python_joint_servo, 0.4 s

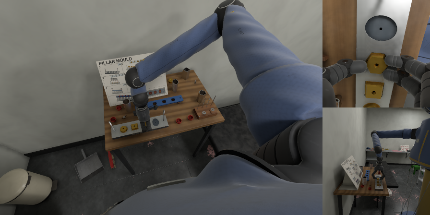R joints 89 31 -117 121 -67 -16 4, 563 -104 25, 1 0 -100, -99 10 -1, 30, tips 0 -29 159, 15 24 160, -15 23 160. Torso joints 827. Head -22 53. Camera 125 -34 784, 55 -22 -81, -38 -92 0
arm.servo_j([1.551, 0.536, -2.039, 2.116, -1.162, -0.273, 0.062])
arm.gripper.move(0.030)
arm.move_thumb(0.000, -0.029, 0.159)
arm.move_index(0.015, 0.024, 0.160)
arm.move_middle(-0.015, 0.023, 0.160)
torso.move(0.827)
head.move(-0.390, 0.932)

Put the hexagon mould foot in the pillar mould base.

arm.servo_j([1.551, 0.535, -2.037, 2.118, -1.163, -0.272, 0.064])
arm.gripper.move(0.035)
arm.move_thumb(0.000, -0.032, 0.159)
arm.move_index(0.015, 0.027, 0.160)
arm.move_middle(-0.015, 0.027, 0.161)
